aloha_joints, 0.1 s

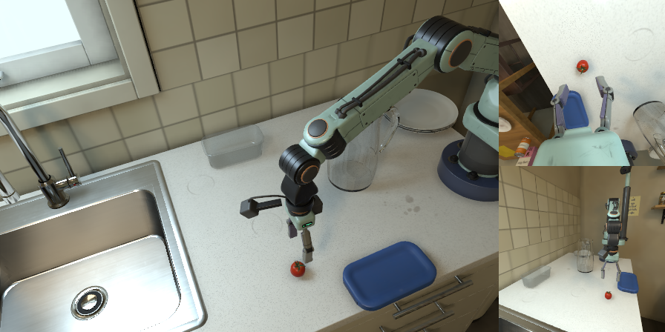R joints -8 58 -2 63 -3 59 10, 503 67 105, -1 0 -100, 0 -100 0, 49. Camera 688 436 699, -20 -70 -69, -93 36 -9
[-0.143, 1.009, -0.034, 1.102, -0.057, 1.037, 0.173, 0.53]

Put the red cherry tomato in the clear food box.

[-0.140, 1.064, -0.035, 1.085, -0.056, 0.993, 0.170, 0.53]
